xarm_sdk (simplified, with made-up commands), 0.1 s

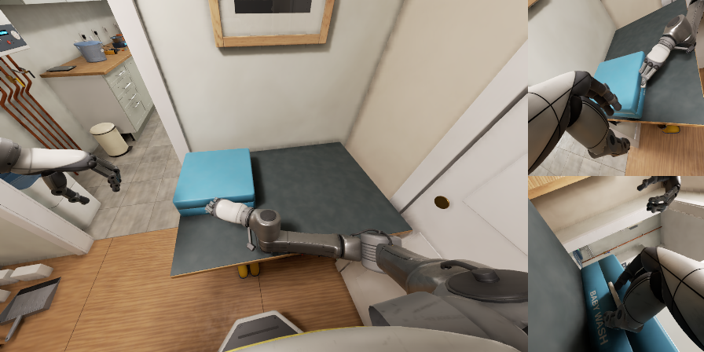R 538 85 62, 68 36 -64, 14 80 59, 24, tips 14 23 134, 16 80 135, 7 47 79, -11 44 70. L 490 337 284, 0 0 -100, -55 83 0, 48, tips 13 -19 134, 25 -83 135, 7 -83 135, -11 -83 131. Base. Head -12 46. Camera 133 -15 633, 68 -14 -72, -20 -98 0
right.set_servo_cartesian([537.8, 84.8, 61.7, 137.6, 29.5, 146.1])
right.set_gripper_position(199)
right.move_thumb(14.0, 22.7, 134.3)
right.move_index(16.2, 79.7, 135.4)
right.move_middle(7.0, 46.6, 78.9)
right.move_ring(-10.8, 43.7, 70.1)
left.set_servo_cartesian([489.8, 337.1, 284.3, 179.9, -0.1, -146.4])
left.set_gripper_position(394)
left.move_thumb(13.3, -18.6, 134.3)
left.move_index(24.6, -82.9, 135.2)
left.move_middle(6.5, -82.7, 135.0)
left.move_ring(-11.4, -83.0, 131.3)
base.move(0.0, 0.0, 0.0)
head.move(-11.6, 45.8)

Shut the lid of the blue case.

right.set_servo_cartesian([525.6, 81.6, 63.0, 138.1, 29.6, 146.3])
right.set_gripper_position(285)
right.move_thumb(12.4, 13.5, 133.8)
right.move_index(17.7, 86.4, 134.9)
right.move_middle(6.9, 46.6, 79.0)
right.move_ring(-10.8, 43.7, 71.1)
left.set_servo_cartesian([489.9, 337.3, 284.3, 179.9, 0.0, -146.4])
left.move_thumb(13.2, -18.6, 134.3)
left.move_middle(6.5, -82.5, 135.0)
left.move_ring(-11.4, -83.0, 131.2)
base.move(-0.1, 0.0, 0.0)
